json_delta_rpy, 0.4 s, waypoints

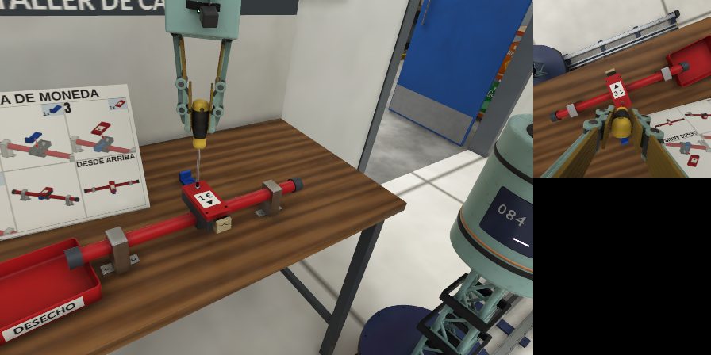R 662 -460 1105, 1 0 -100, 87 -50 1, 32. Base. Camera 980 128 1420, -55 -63 -55, -80 59 12

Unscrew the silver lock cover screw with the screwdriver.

{"arm": {"position": {"x": -2.8, "y": -0.5, "z": -5.0}, "rotation": {"roll": 0.0, "pitch": 0.6, "yaw": 38.1}, "grip": 0.00}}
